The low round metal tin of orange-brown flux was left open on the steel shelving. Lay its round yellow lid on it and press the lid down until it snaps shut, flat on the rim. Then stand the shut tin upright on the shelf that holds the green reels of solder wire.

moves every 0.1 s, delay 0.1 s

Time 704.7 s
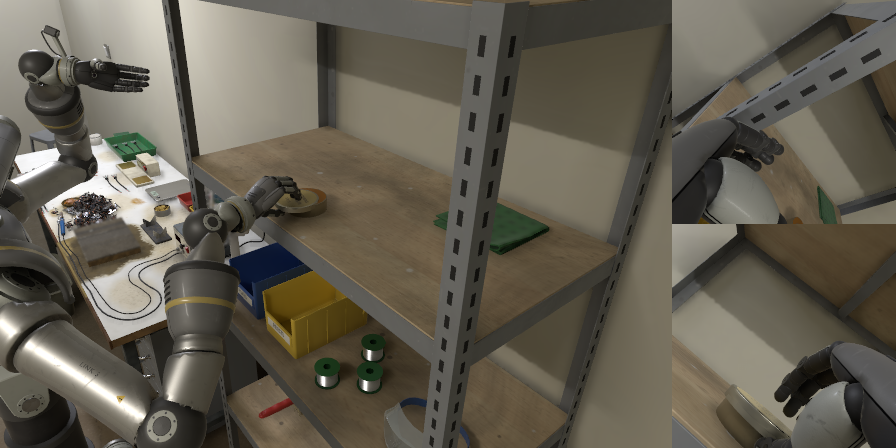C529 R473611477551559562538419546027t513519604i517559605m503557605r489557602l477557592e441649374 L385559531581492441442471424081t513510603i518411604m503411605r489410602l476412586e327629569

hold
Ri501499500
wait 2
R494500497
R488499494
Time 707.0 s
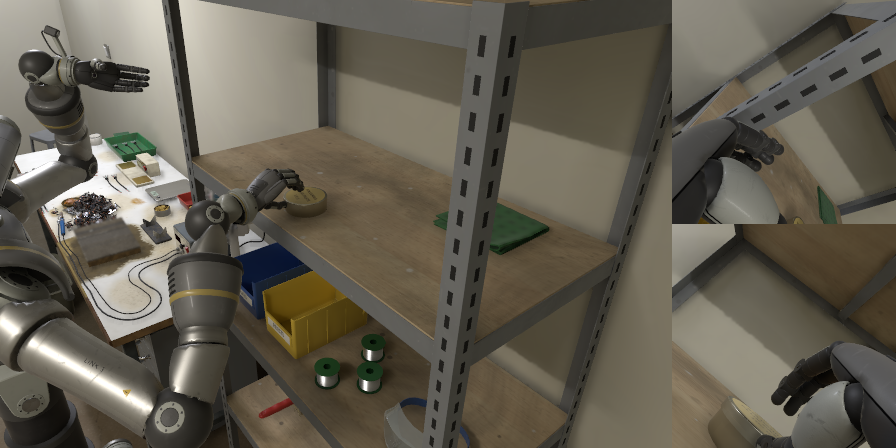C529 R474608479551559562538419546028t513519604i518559605m503559605r489560602l477562592e443648377 L386559531581492441442471424081t513510603i518411604m503411605r489410602l476412586e327629569

R500486500492499512500t500489500i500510500m500510500r500510500l500508500
R502485501490499515500
R502488502490498515500
R503493503490498514500l500502500
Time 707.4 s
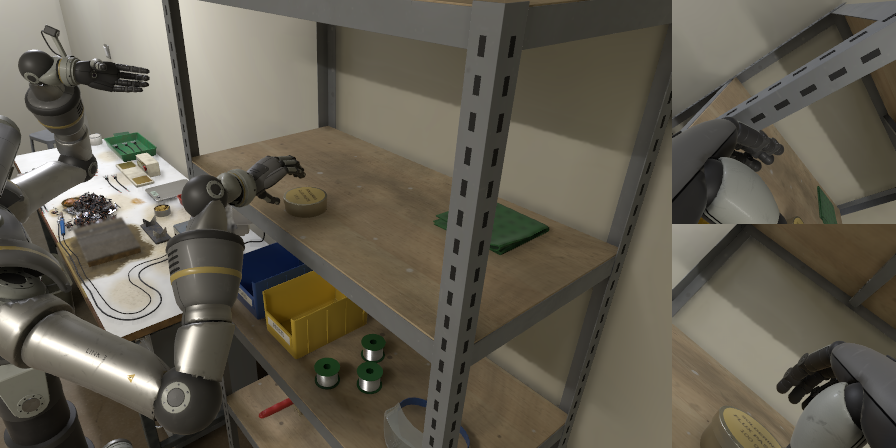C529 R473603478541572556548431554052t513507604i518572605m503572605r489572602l477572592e447640381 L386559531581492441442471424081t513510603i518411604m503411605r489410602l476412586e327629569

R504498503490498514500l500502500
R504502504490498515500
R505504504490498515500
R505507504490499513500
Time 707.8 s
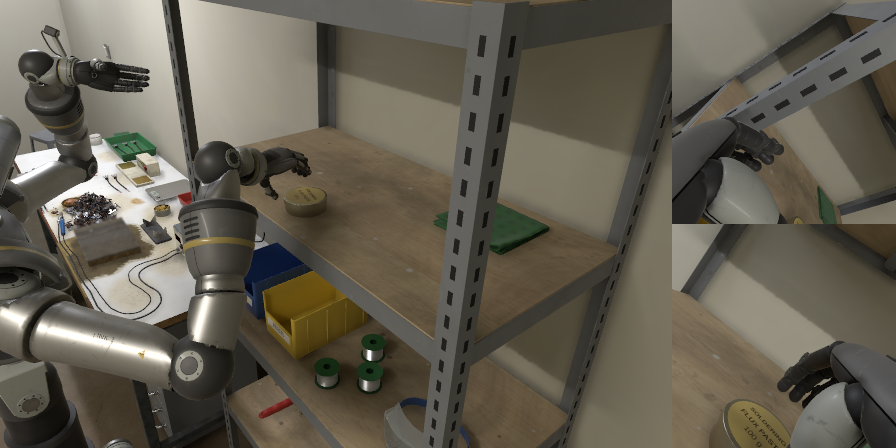C529 R474602479521587545559452564055t513506604i518573605m503573605r489573602l477575592e450633389 L386559531581492441442471424081t513510603i518411604m503411605r489410602l476412586e327629569

R505511505492499511500
R505514504495499508500
R504515503497500505500
R502513501498500502500
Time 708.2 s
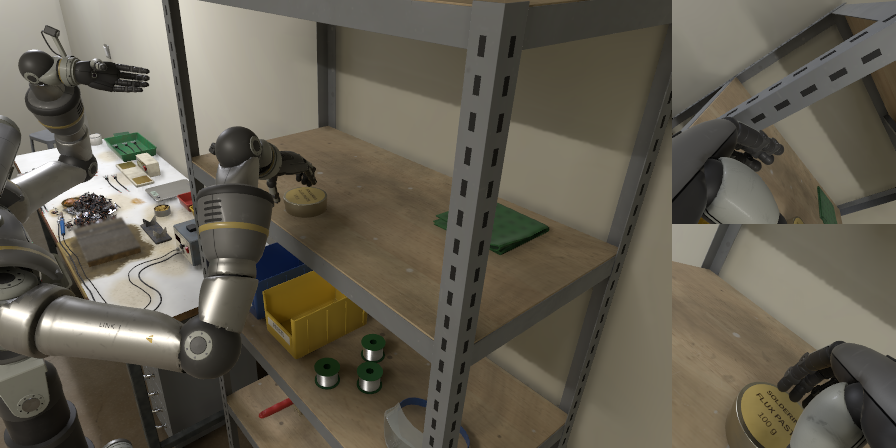C529 R476606481505593535565470570055t513506604i518573605m503573605r489573602l477575592e452630395 L386559531581492441442471424081t513510603i518411604m503411605r489410602l476412586e327629569

R501510500
R500509500e499507500
R501510501
R501511502
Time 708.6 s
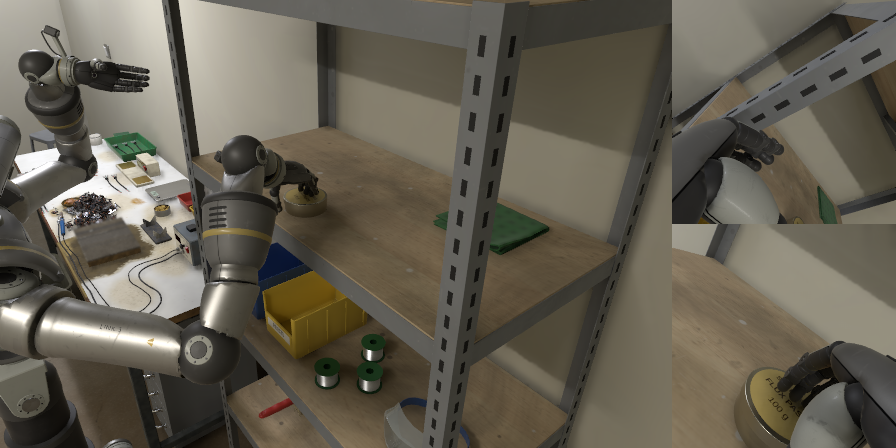C529 R476611481504594534565472571055t513506604i518573605m503573605r489573602l477575592e452633394 L385559531581492441442471424081t513510603i518411604m503411605r489410602l476412586e327629569

R502514502m500499501
R502516503r500499500
R503517504r500498500
Rm499497502
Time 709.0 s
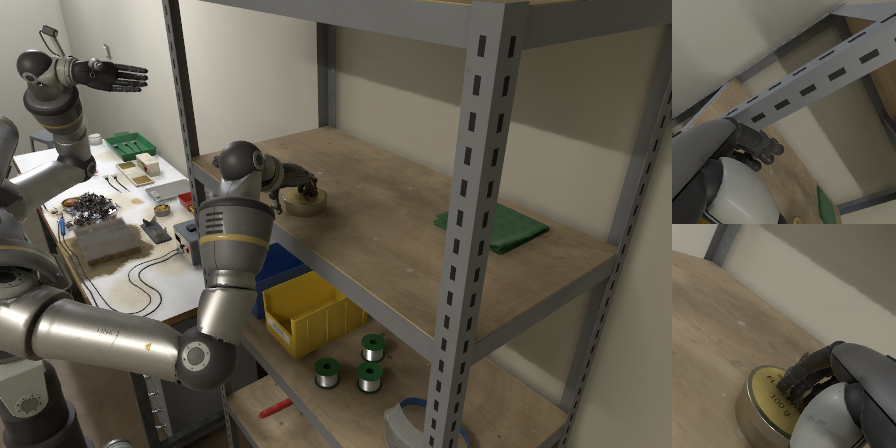C529 R476612481507593536564469570056t513505604i518573605m504575604r490575602l477575592e451634393 L385559531581492441442471424081t513510603i518411604m503411605r489410602l476412586e327629569

hold
R503516504m499496503r500497501
hold
R503515504m499495503r500496501
R502511503m498495503
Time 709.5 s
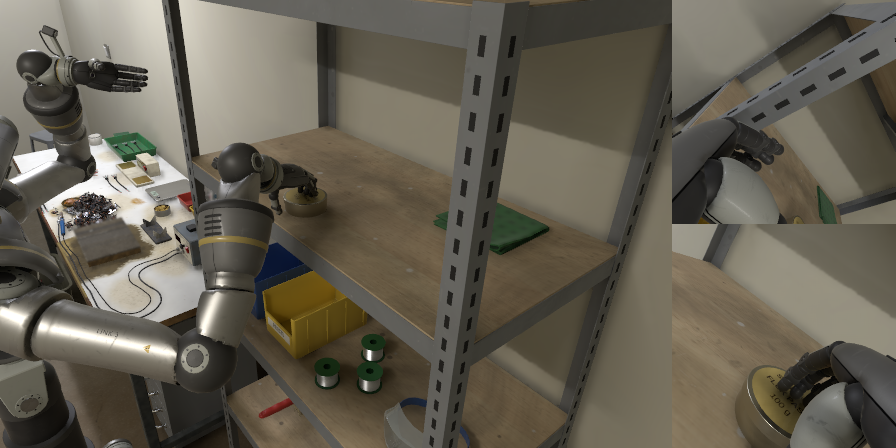C529 R476612481507593536564468570056t513505604i518573605m504575604r490575602l477575592e451634393 L385559531581492441442471424081t513510603i518411604m503411605r489410602l476412586e327629569

R500506501m498495503r499496500
R496505496
R491506491m499494502
R486507485r500499500
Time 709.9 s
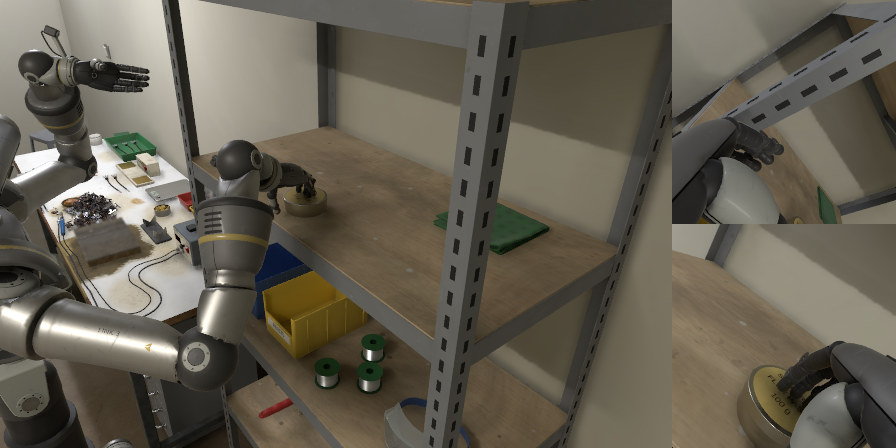C529 R475611479506593535564470570058t513505604i518573605m503579607r489572602l477575592e451634392 L385560531581492441442470424081t513510603i518411604m503411605r489410602l476412586e327629569

R482506481m500488500r500499500
R484505482m500486499
R487504486m500484498r500499500
R493504492m500484498
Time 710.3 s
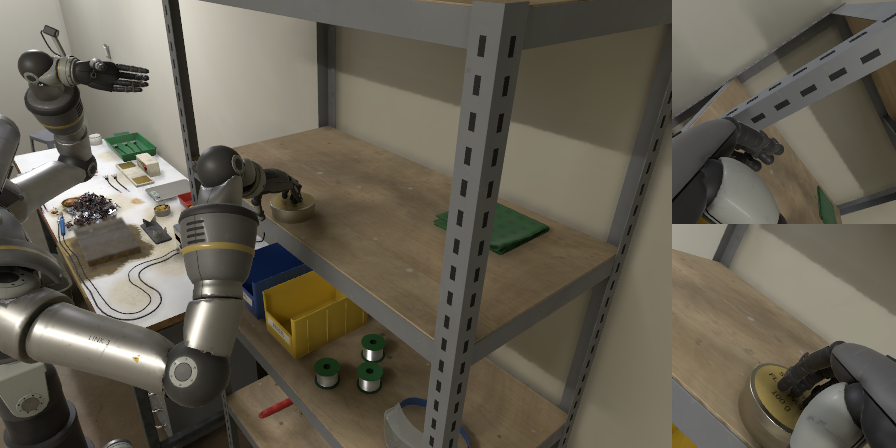C529 R468611472505594535565470570058t513505604i518573605m503579607r489572602l477575592e449634385 L385559531581492441442471424081t513510603i518411604m503411605r489410602l476412586e327629569

R497504497m500484497
Rr500501500
Rm500487498
hold
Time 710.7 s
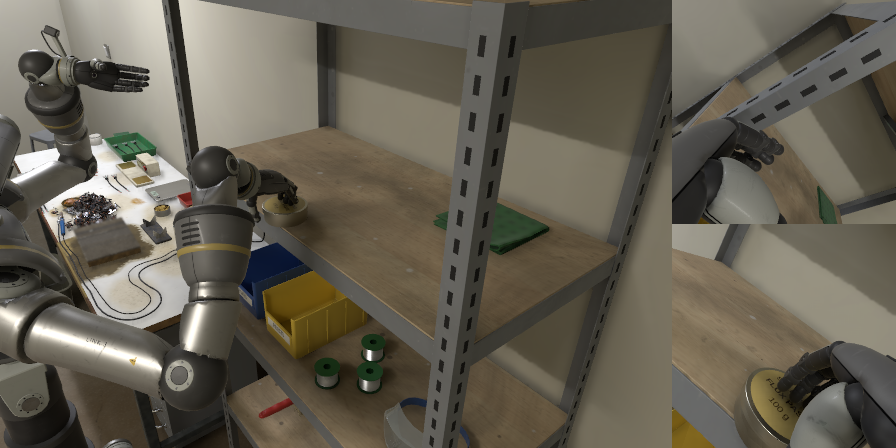C529 R467611471505594535565471570054t513505604i518573605m503571605r489572602l477575592e449633383 L385559531581492441442471424081t513510603i518411604m503411605r489410602l476412586e327629569

hold
R497505497
R495504494m500491500
R495504494m500492500
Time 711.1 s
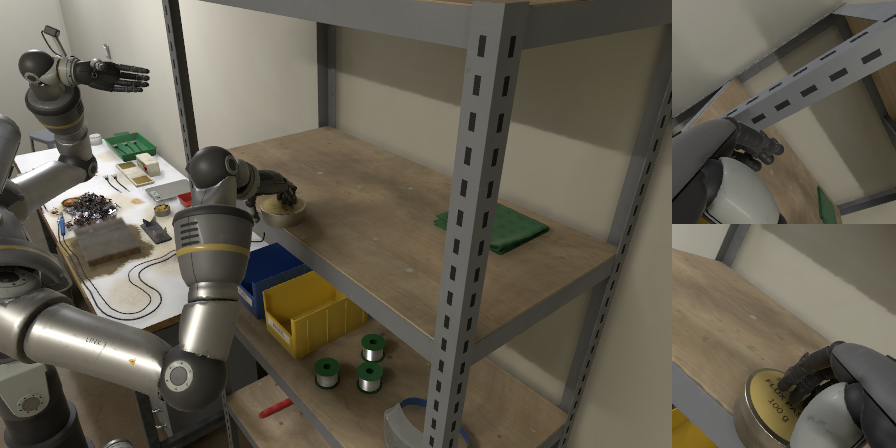C529 R466611470505594534565471570054t513505604i518573605m503571604r489573602l477575592e448633383 L385559531581492441442471424081t513510603i518411604m503411605r489410602l476412586e327629569

R496505495
R497505497m501494500
R499504499m500495500
R499497499m500494500
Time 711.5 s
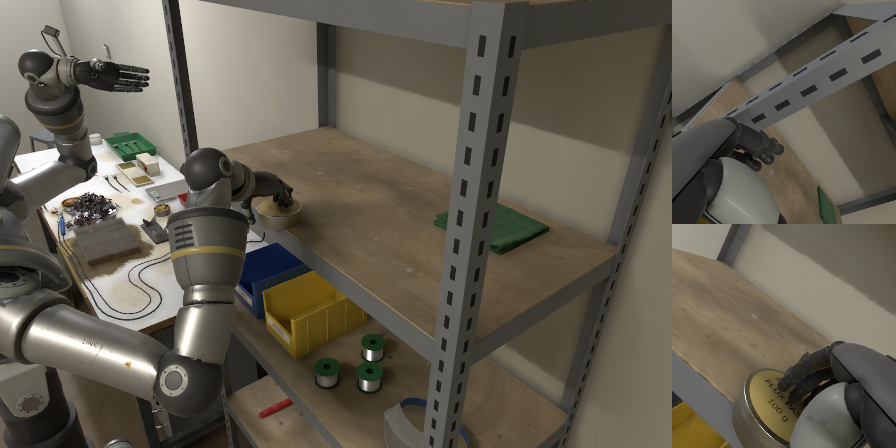C529 R465611468505594534565471570054t513505604i518573605m504570605r489573602l477575592e448633381 L385559531581492441442471424081t513510603i518411604m503411605r489410602l476412586e327629569

R499492499500500501500m500495500
R499494497505499497500m500500501
R498500494511498492500m500506500
R497505491513498489500m500507500
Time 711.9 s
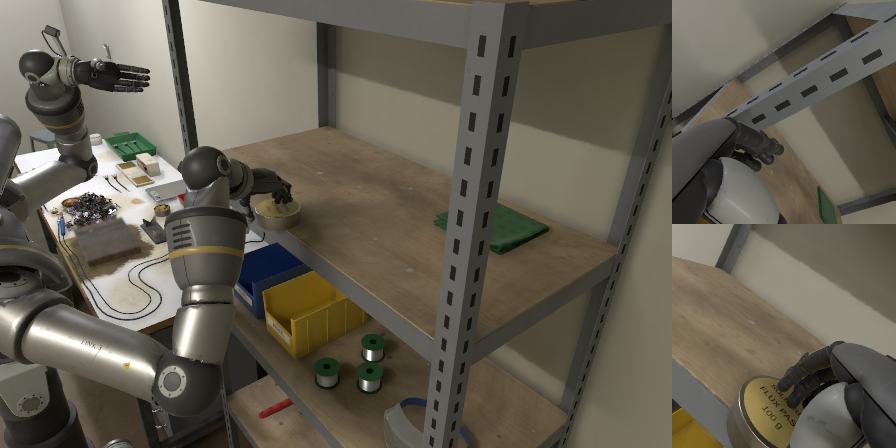C529 R464609468507592539563466570052t513505604i518573605m504566605r489573602l477575592e448633380 L386559532581492441442470424081t513510603i518411604m503411605r489410602l476412586e327629569

R497506491513498489500e480513464
R497506493514498489500e478512466
R497506494514498489500e475506464
R497506494513498489500e475503467
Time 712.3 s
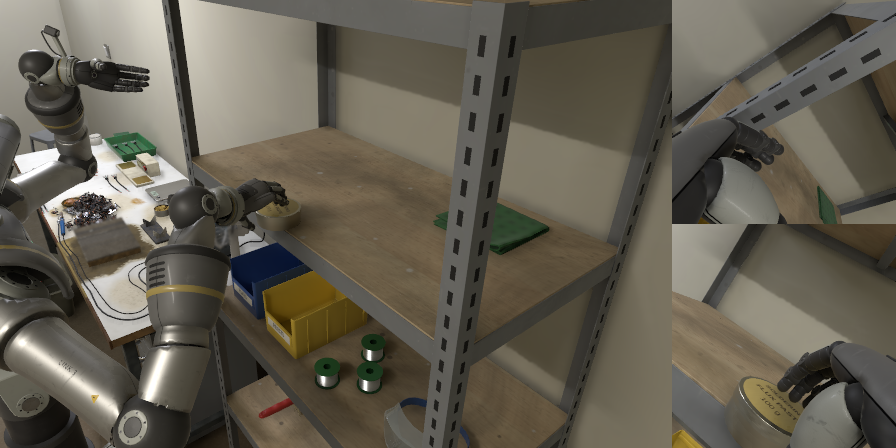C529 R464611465520580557553442562055t513506604i518573605m504572605r489573602l477575592e439638365 L386559531581492441442471424081t513510603i518411604m503411605r489410602l476412586e327629569

R497505495513497489500e479513478
R498506497513497489500e483529490
R500507497513498490500
R501507497513498490500
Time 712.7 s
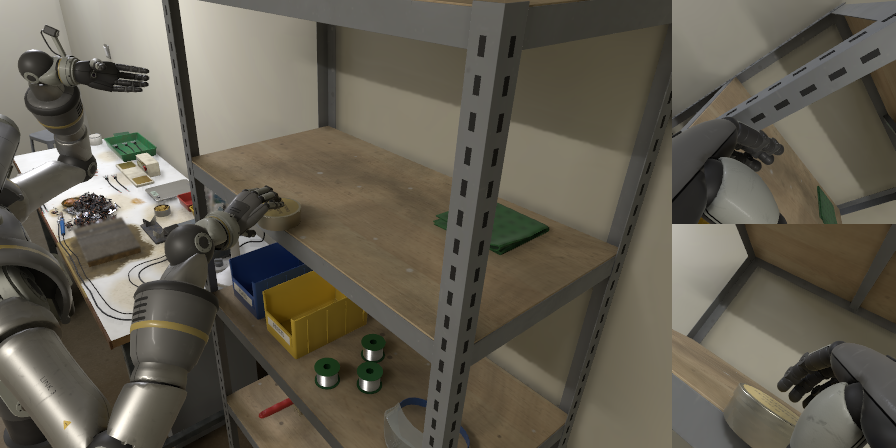C529 R463612463530563572540423550055t513506604i518573605m504572605r489573602l477575592e430644355 L385559531581492441442471424081t513510603i518411604m503411605r489410602l476412586e326629569

R502506498514498489500
R503505499514498489500
R505506501513498489500e487523503
R507506502513498489500e490514500
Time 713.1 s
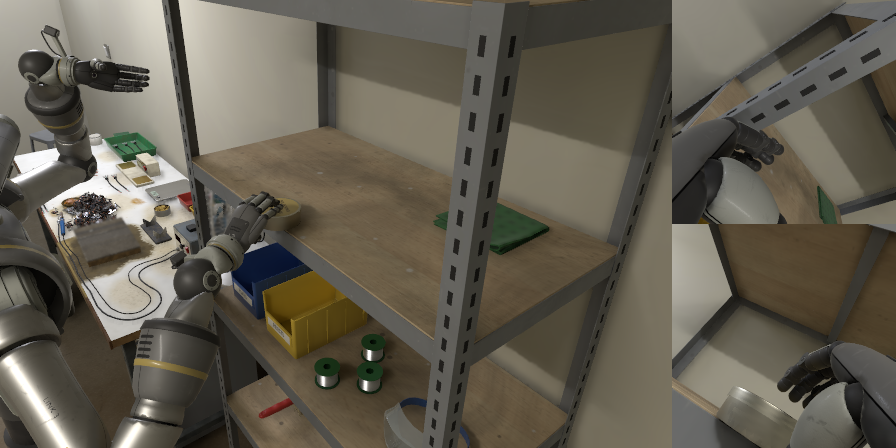C529 R464614463536541584525409534055t513506604i518573605m504572605r489573602l477575592e423662358 L385559531581492441442471424081t513510603i518411604m503411605r489410602l476412586e326629569

R507505503513497490500e494511502
R508504504513497490500e497511506
R508504505513498490500
R505503503508499493500
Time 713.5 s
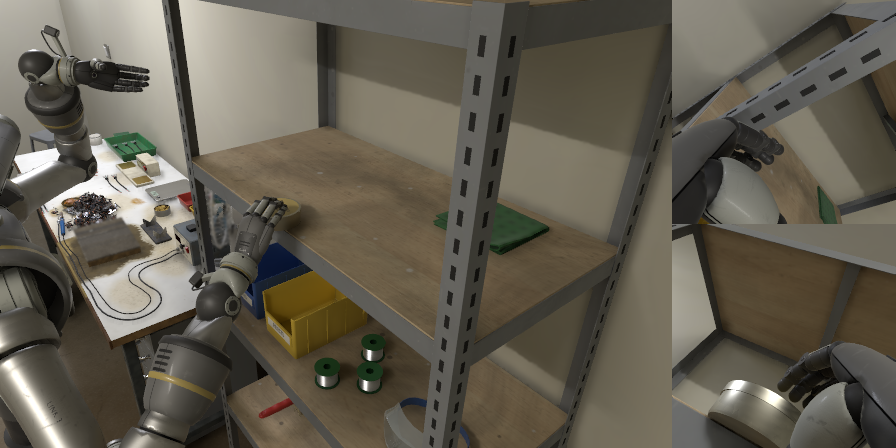C529 R467615464538518591509402516055t513506604i518573605m504572605r489573602l477575592e420667359 L386559531581492441442471424081t513510603i518411604m503411605r489410602l476412586e327629569

hold
R500500500
hold
Rt500503500i500497500m500498500r500498500l500499500
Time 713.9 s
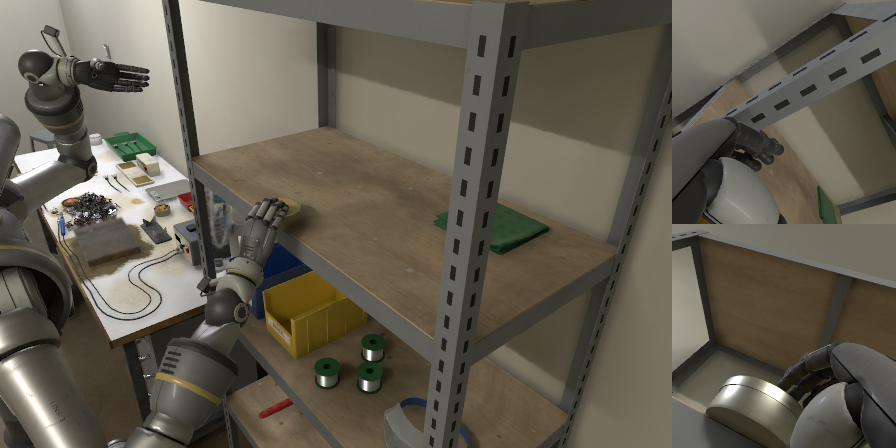C529 R468616465538512592504401511055t513506604i518573605m504572605r489573602l477575592e420668360 L385559531581492441442471424081t513510603i518411604m503411605r489410602l476412586e327629569

Rt500507500i500494500m500495500r500495500l500496500
Rt500510500i500491500m500492500r500491500l500493500
Rt500511500i500489500m500490500r500489500l500491500
Rt500511500i500489500m500489500r500489500l500490500
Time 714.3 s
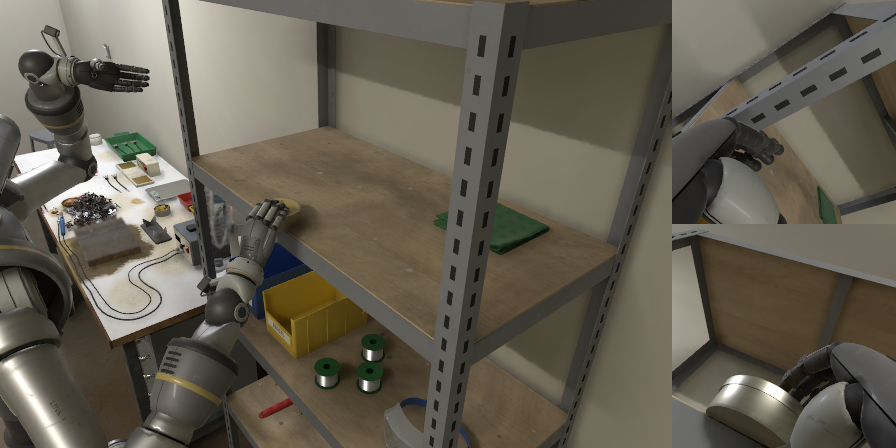C529 R468616465538512592504401512038t513514604i518564605m504565605r489564602l477567592e420668360 L385559531581492441442471424081t513510603i518411604m503411605r489410602l476412586e327629569

Rt500510500i500489500m500488500r500489500l500490500
Rt500509500i500498500m500493500r500495500l500490500
Rt500501499i499499499m500500499r500499500l500495500
Rt501512497i499494498m500499498r501497499
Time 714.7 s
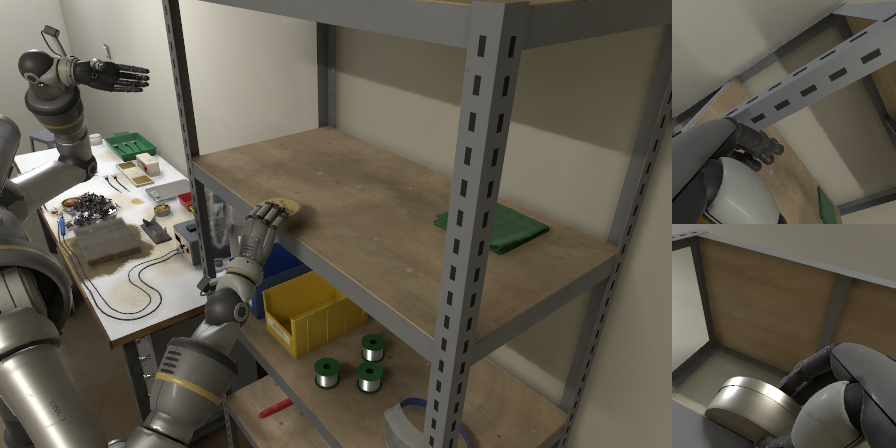C529 R468615465538512592504401511027t513519605i518559606m503558606r489558603l477556592e420668360 L385559531581492441442471424081t513510603i518411604m503411605r489410602l476412586e327629569

Rt502523492i499487496m500495497r501496499
Rt503529488i500483495m500491497r501495498
Rt503528489r500494498
Rt503529488i499482494m500490497l500498500
Rr500495499
hold
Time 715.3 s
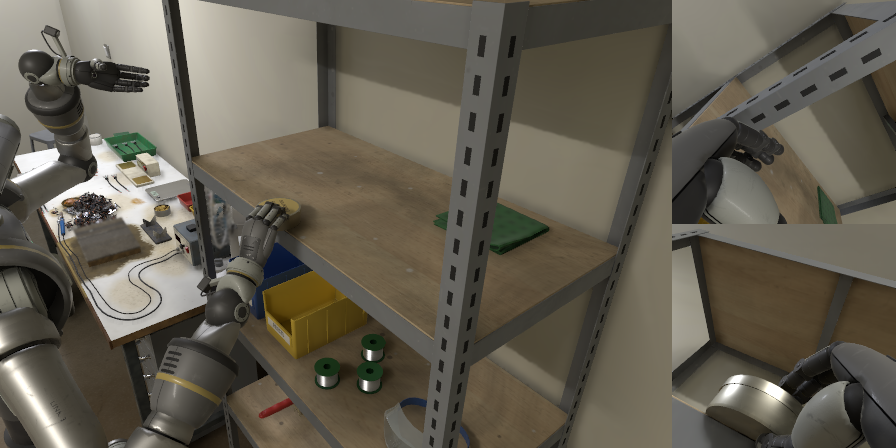C529 R468616465538512592504401512024t513522604i518558605m503559605r489558602l477555592e420668360 L386559531581492441442471424081t513510603i518411604m503411605r489410602l476412586e327629569

hold
Rm501490497
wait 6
Ri500482495
hold
hold
Rt502529488r501494498
Ri500482494
hold
Rr500495499
hold
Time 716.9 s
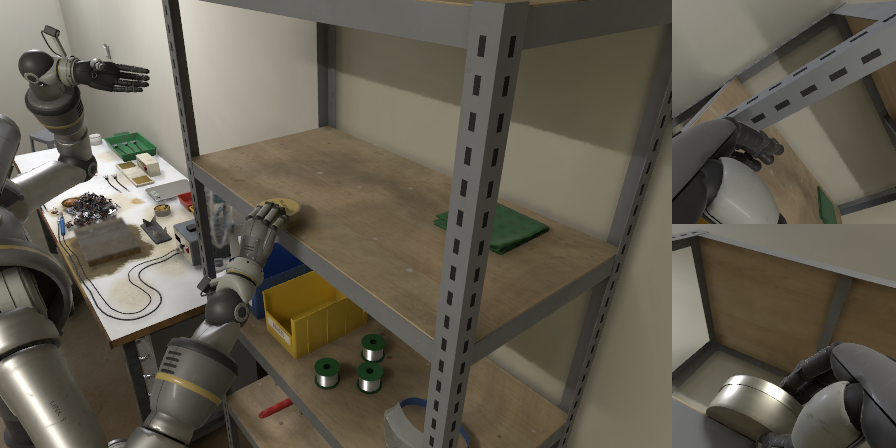C529 R468616465538512592504401511024t513522604i518558605m504558605r489558602l477554592e420668360 L385559531581492441442471424081t513510603i518411604m503411605r489410602l476412586e327629569

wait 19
R500499499
R497494496
R492489491
R482490480501499500500m500491497
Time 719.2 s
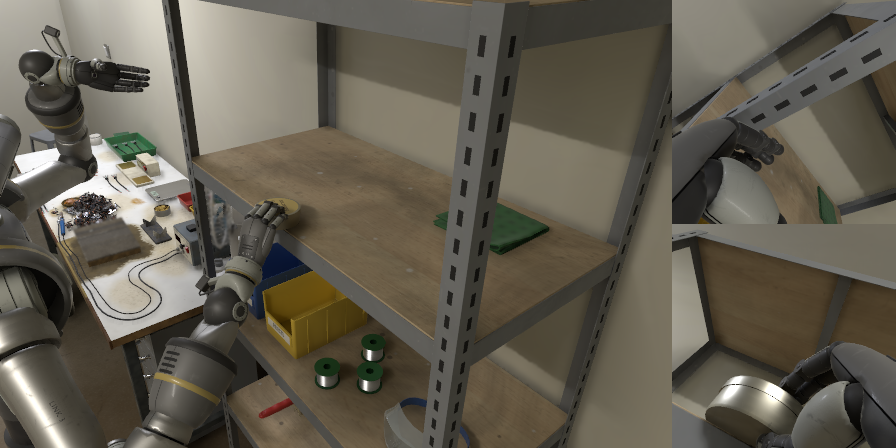C529 R467614464538512592504401512024t513522604i518558605m504558605r489558602l477554592e420668359 L386559531581492441442470424081t513510603i518411604m503411605r489410602l476412586e327629569

R474497471501498500500r501495498
R475507467500498500500e465485463
R481515467500498500500e462481463
R492526472500498500500
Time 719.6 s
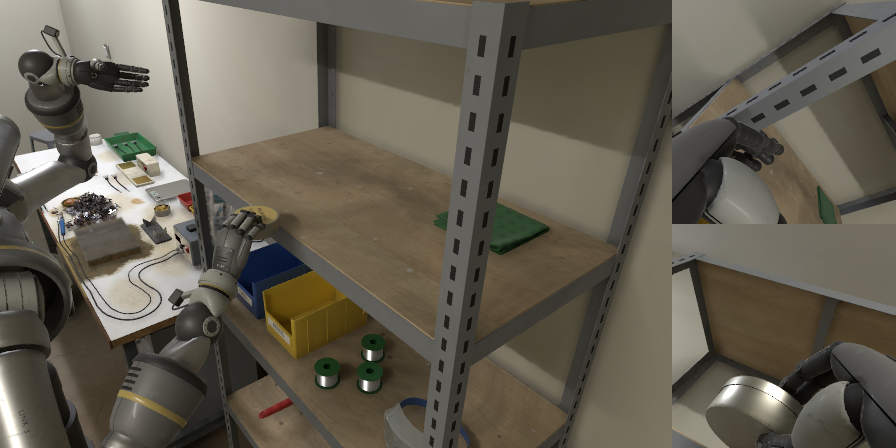C529 R458615452536512593504401511024t513522604i518558605m503558605r490558602l477554592e410664348 L385559531581492441442471424081t513510603i518411604m503411605r489410602l476412586e327629569

R505539478500498500500r500496499
R514548481500498500500
R517551482500498500500
R517550483
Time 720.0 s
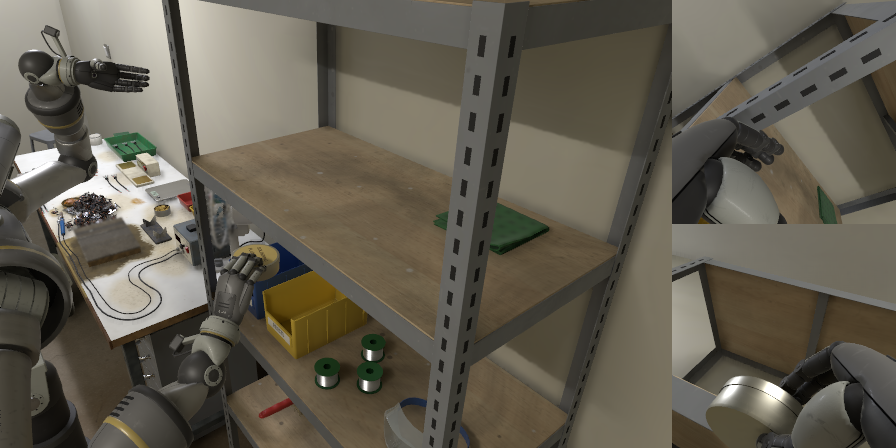C529 R460632442533512593504401512024t513522604i518558605m503558605r489558602l477554592e399657338 L386559531581492441442471424081t513510603i518411604m503411605r489410602l476412586e327629569

R516550484500498500500
R515551486500500500500
R515551488500503500500
R515552490500505500500
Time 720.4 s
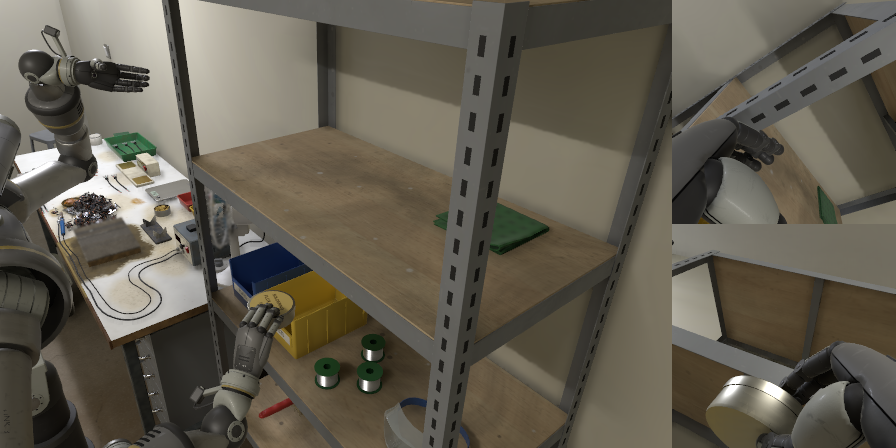C529 R467654435533512594504401511024t513522604i518558605m503558605r489558602l477554592e399657338 L386559531581492441442471424081t513510603i518411604m503411605r489410602l476412586e327629569

R515552492500506500500
R515552493500507500500
R514552494500507500500t501529488
R514552494500508501500
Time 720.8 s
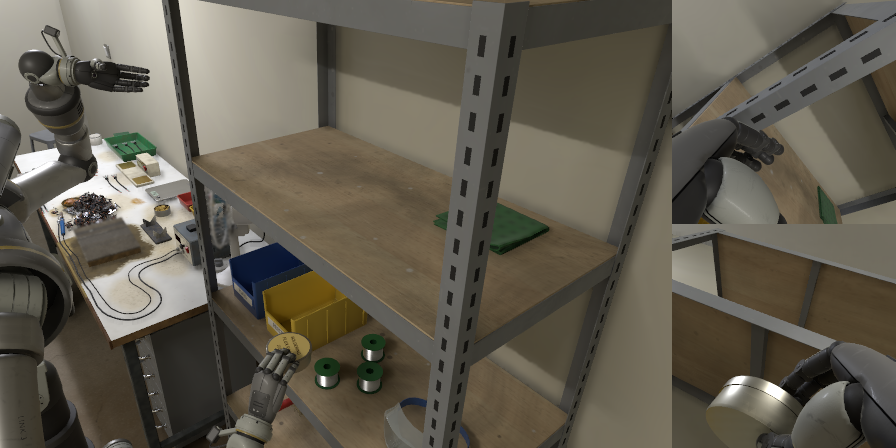C529 R474680431542511590505401510024t513522604i518558605m503558605r489558602l477554592e399670346 L386559531581492441442470424081t513510603i518411604m503411605r489410602l476412586e327629569

R514552494499508500500
R514552494499507500500e506522524
R515552494500507500500e510520527
R518548499500506500500e516518531
